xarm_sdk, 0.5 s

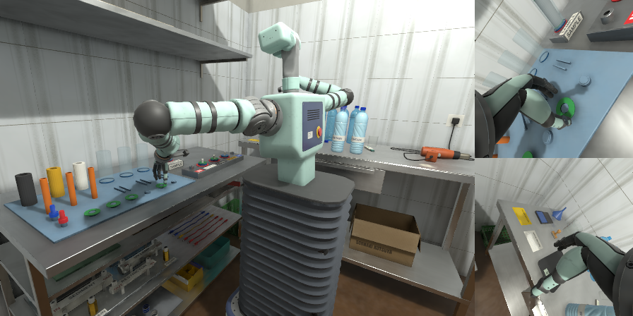R 269 -505 314, 0 0 -100, 50 -87 1, 81, tips 13 -10 103, 18 89 104, 3 90 105. L 446 312 44, 0 0 -100, -98 18 0, 51, tips 13 -8 105, 20 -71 105, 5 -71 105. Base. Camera -337 857 393, 56 -78 -26, -81 -59 3
right.set_servo_cartesian([269.5, -505.0, 313.8, 179.6, -0.1, 30.0])
right.set_gripper_position(850)
right.move_thumb(12.6, -10.4, 103.3)
right.move_index(17.8, 89.0, 104.3)
right.move_middle(3.4, 89.6, 105.3)
left.set_servo_cartesian([445.7, 312.5, 44.5, -180.0, 0.0, -100.3])
left.set_gripper_position(536)
left.move_thumb(13.2, -7.6, 104.7)
left.move_index(19.9, -70.8, 105.1)
left.move_middle(5.3, -71.3, 105.4)
base.move(0.0, 0.0, 0.0)

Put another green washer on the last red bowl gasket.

right.set_servo_cartesian([269.7, -504.9, 313.8, 179.6, -0.1, 30.0])
left.set_servo_cartesian([446.3, 313.1, 27.8, -180.0, 0.0, -100.4])
left.set_gripper_position(531)
left.move_thumb(13.2, -7.7, 104.7)
left.move_index(19.9, -71.0, 105.1)
left.move_middle(5.3, -70.3, 105.4)
base.move(0.1, -0.1, 0.0)
